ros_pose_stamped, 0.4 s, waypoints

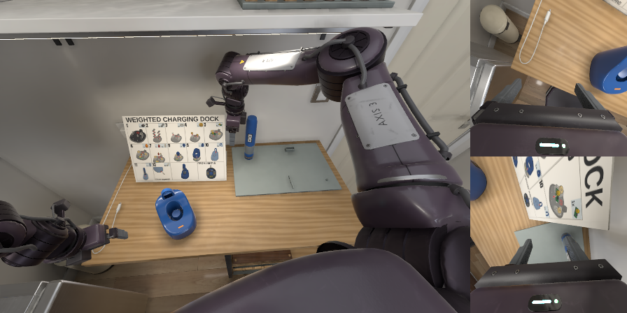R 617 -234 208, 2 4 -100, 88 -48 0, 68. L 412 269 136, 24 0 -97, 0 -100 0, 110. Base. Camera 128 -31 679, 61 -27 -75, -40 -92 0
right_pose: {position: {x: 0.6172, y: -0.2341, z: 0.2082}, orientation: {x: -0.859, y: -0.511, z: -0.021, w: 0.013}}
right_gripper: {position: 0.0680}
left_pose: {position: {x: 0.4122, y: 0.2687, z: 0.1355}, orientation: {x: 0.992, y: 0.000, z: 0.123, w: 0.000}}
left_gripper: {position: 0.1100}
base: {forward: 0.0000, left: 0.0000, turn_left: 0.000}

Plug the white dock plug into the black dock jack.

right_pose: {position: {x: 0.6707, y: -0.2539, z: 0.2208}, orientation: {x: -0.800, y: -0.600, z: 0.002, w: -0.003}}
left_pose: {position: {x: 0.4122, y: 0.2696, z: 0.1352}, orientation: {x: 0.992, y: 0.000, z: 0.123, w: 0.001}}
base: {forward: 0.0000, left: -0.0001, turn_left: 0.000}
